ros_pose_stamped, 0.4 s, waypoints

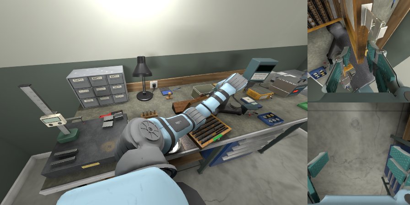R 553 -212 1076, 0 0 -100, 0 100 0, 120. L 573 513 1157, 41 59 -70, -19 80 56, 36. Camera 42 83 1529, 19 75 -63, 97 -25 0
right_pose: {position: {x: 0.5535, y: -0.2116, z: 1.0762}, orientation: {x: 0.000, y: -1.000, z: 0.001, w: 0.001}}
right_gripper: {position: 0.1199}
left_pose: {position: {x: 0.5733, y: 0.5126, z: 1.1567}, orientation: {x: -0.026, y: 0.921, z: 0.312, w: 0.230}}
left_gripper: {position: 0.0360}

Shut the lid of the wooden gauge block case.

right_pose: {position: {x: 0.5531, y: -0.2118, z: 1.0763}, orientation: {x: 0.000, y: -1.000, z: 0.000, w: 0.001}}
left_pose: {position: {x: 0.5918, y: 0.4368, z: 1.1120}, orientation: {x: -0.023, y: 0.922, z: 0.311, w: 0.228}}
left_gripper: {position: 0.0391}
